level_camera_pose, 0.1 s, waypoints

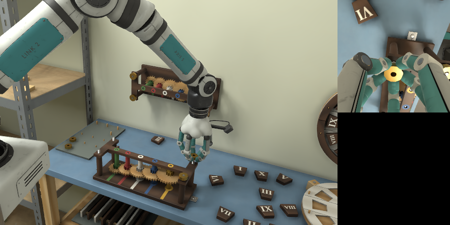R 116 548 841, 0 100 0, -93 0 -36, 21, tips 0 -19 146, 19 -6 146, 11 14 146, -11 14 146, -18 -6 146. Base. Camera 688, 3 43 90, 100 -6 0
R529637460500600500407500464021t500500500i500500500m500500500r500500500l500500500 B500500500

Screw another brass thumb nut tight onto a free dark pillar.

R529639460500600500406500465006t500517490i474505484m484483486r517482485l526503484
